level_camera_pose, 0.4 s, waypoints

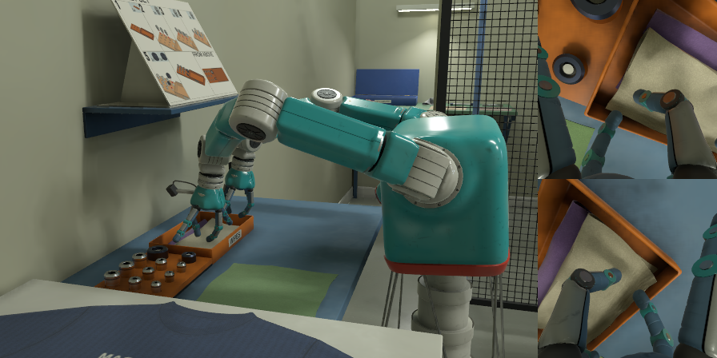R -97 427 1496, -17 98 5, 89 17 -43, 22, tips 0 -18 123, 95 0 110, 0 18 123, -91 0 113. L -162 427 1297, -16 99 6, -80 -16 58, 22, tips 0 18 123, 96 0 109, 0 -17 123, -97 0 108. Base. Camera 488, 0 22 98, 100 1 0
R476607624483598505589517457022t500500500i500500500m500500500r500500500 L459607574484599506420484558022t500500500i500500500m500500500r500500500 B500500500

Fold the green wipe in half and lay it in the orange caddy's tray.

R477602623483598505589517457023i502500498r496500496 L461602574484599506420484558022t500502500m500498500r501500500
